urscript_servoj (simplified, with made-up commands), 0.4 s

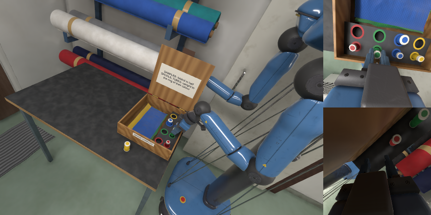R joints 4 -9 109 23 -89 -64, 427 -154 94, 21 38 -90, 88 -48 0, 43. L joints -25 -19 122 -8 -87 26, 365 117 107, 31 1 -95, 3 -100 0, 21. Torso joints 773. Base. Camera 323 699 753, 19 -72 -67, -87 -44 22
right: servoj([0.0781, -0.1519, 1.9070, 0.4073, -1.5599, -1.1092])
right: rq_move(138)
left: servoj([-0.4389, -0.3235, 2.1291, -0.1443, -1.5197, 0.4500])
left: rq_move(198)
set_torso([0.773])
set_base([0.000, 0.000, 0.0000])

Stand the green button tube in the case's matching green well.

right: servoj([0.0400, -0.0225, 1.7493, 0.4036, -1.5258, -1.1016])
left: servoj([-0.4390, -0.3245, 2.1230, -0.1442, -1.5128, 0.4507])
left: rq_move(208)
set_base([0.000, 0.000, -0.0001])
